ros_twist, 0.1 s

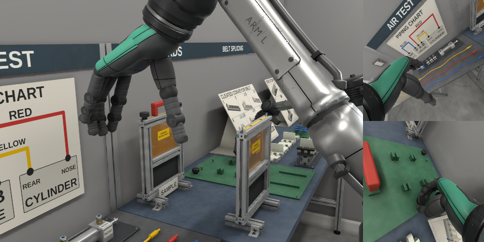R 580 -448 15, 0 -1 -100, 76 65 -1, 20, tips 15 26 124, 24 63 125, 6 59 126, -10 40 66, -21 40 59. L 380 460 359, 0 0 -100, -100 0 0, 96, tips 15 12 123, 21 -106 124, 4 -106 125, -13 -107 122, -28 -104 102. Base. Camera 105 806 465, 51 -83 -21, -85 -52 -2

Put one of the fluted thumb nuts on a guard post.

right_twist: {linear: {x: -0.006, y: -0.005, z: 0.113}, angular: {x: 0.01, y: -0.01, z: 0.26}}
right_gripper: {position: 0.003}
right_thumb: {thumb_x: 0.010, thumb_y: 0.025, thumb_z: -0.001}
right_index: {index_x: 0.000, index_y: -0.013, index_z: -0.003}
right_middle: {middle_x: 0.000, middle_y: 0.000, middle_z: 0.000}
right_ring: {ring_x: 0.000, ring_y: 0.000, ring_z: -0.010}
right_little: {little_x: 0.000, little_y: 0.000, little_z: -0.020}
left_twist: {linear: {x: 0.000, y: 0.000, z: 0.000}, angular: {x: 0.00, y: 0.00, z: 0.00}}
left_gripper: {position: 0.096}
left_thumb: {thumb_x: 0.000, thumb_y: 0.000, thumb_z: 0.000}
left_index: {index_x: 0.000, index_y: 0.000, index_z: 0.000}
left_middle: {middle_x: 0.000, middle_y: 0.000, middle_z: 0.000}
left_ring: {ring_x: 0.000, ring_y: 0.000, ring_z: 0.000}
left_little: {little_x: 0.000, little_y: 0.000, little_z: 0.000}
cmd_vel: {linear: {x: 0.000, y: 0.000}, angular: {z: 0.00}}
